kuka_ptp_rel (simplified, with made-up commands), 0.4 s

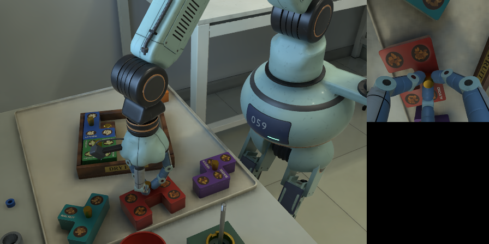R joints 0 34 97 0 42 147, 512 -5 57, 0 -1 -100, -84 -54 0, 10, tips 0 -13 146, 12 7 146, -11 6 146. Torso joints 286. Base. Camera 857 438 623, -58 -57 -59, -70 71 0

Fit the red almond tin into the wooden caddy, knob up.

PTP_REL {A1 0.00, A2 -2.78, A3 -0.37, A4 0.02, A5 3.12, A6 -0.03}
GRIP(0.0)
